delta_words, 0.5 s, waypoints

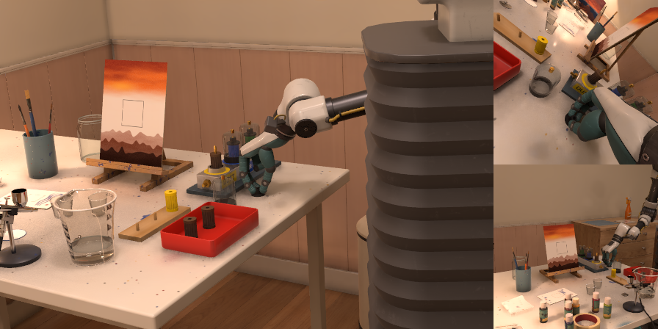R -11 591 1662, 0 100 0, -86 0 51, 4, tips 15 38 123, 25 57 124, 6 56 124, -10 43 56, -22 42 51. Base. Camera 1338, -2 31 95, 100 6 0

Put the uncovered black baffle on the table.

R up 11 tipaway 0 open 20t500488501i500512500m500513500r500499502l501500501 B500500500
